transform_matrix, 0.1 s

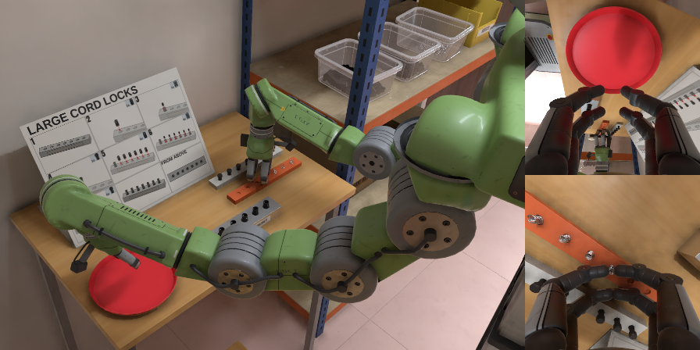R 596 -149 11, 0 0 -100, -45 89 0, 5, tips 18 -11 130, 18 10 130, -18 7 130, -18 -7 130. L 607 303 104, 3 -45 -89, 100 7 0, 21, tips 18 19 146, 18 -19 146, -18 -18 146, -18 19 147. Base. Camera -24 780 943, 42 -64 -64, -81 -58 4
right matrix: -0.894 -0.447 -0.002 0.596 -0.447 0.894 -0.002 -0.149 0.003 -0.001 -1.000 0.011; gripper: 0.005; thumb: 0.018 -0.011 0.130; index: 0.018 0.010 0.130; middle: -0.018 0.007 0.130; ring: -0.018 -0.007 0.130
left matrix: -0.057 0.998 0.031 0.607 0.889 0.065 -0.453 0.303 -0.454 0.002 -0.891 0.104; gripper: 0.021; thumb: 0.018 0.019 0.146; index: 0.018 -0.019 0.146; middle: -0.018 -0.018 0.146; ring: -0.018 0.019 0.147
base: 0.000 0.000 0.000

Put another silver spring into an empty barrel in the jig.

right matrix: -0.894 -0.447 -0.001 0.596 -0.447 0.894 -0.002 -0.149 0.002 -0.001 -1.000 0.011; gripper: 0.000; thumb: 0.018 -0.007 0.129; index: 0.018 0.004 0.128; middle: -0.018 0.003 0.128; ring: -0.018 -0.003 0.128
left matrix: -0.057 0.998 0.031 0.607 0.889 0.065 -0.453 0.302 -0.454 0.002 -0.891 0.104; gripper: 0.022; middle: -0.018 -0.018 0.147
